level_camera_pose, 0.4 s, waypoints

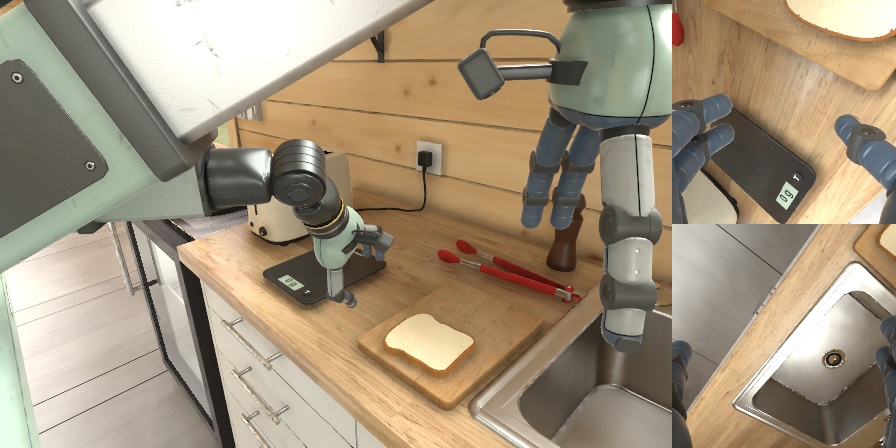R 153 138 251, 0 100 0, 18 0 98, 126, tips 0 -75 146, 12 74 147, -12 74 147. L 22 340 577, 29 84 46, -46 55 -70, 71, tips 0 45 145, 12 -44 147, -12 -44 146. Camera 451, -2 40 92, 100 6 0
R538535313500600500518500598126t500500500i500500500m500500500 L505585394529584546454555430071t500500500i500500500m500500500

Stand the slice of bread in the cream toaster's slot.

R538534313 L522597371531592525428540443072
